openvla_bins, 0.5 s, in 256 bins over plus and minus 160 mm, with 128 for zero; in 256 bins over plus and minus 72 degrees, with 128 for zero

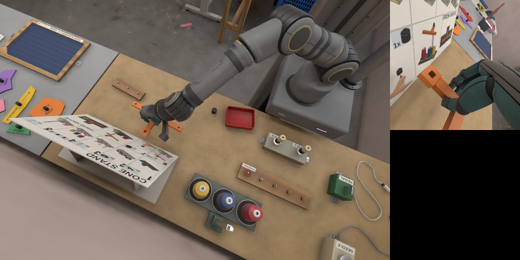R -151 -30 695, -6 36 93, -89 -44 12, 13, tips 13 26 104, 18 52 105, 3 51 105. Base. Camera 761, 5 -36 -93

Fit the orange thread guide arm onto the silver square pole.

183 173 67 128 127 126 1 128 128 128 128 128 128 128 128 128 128 128 128
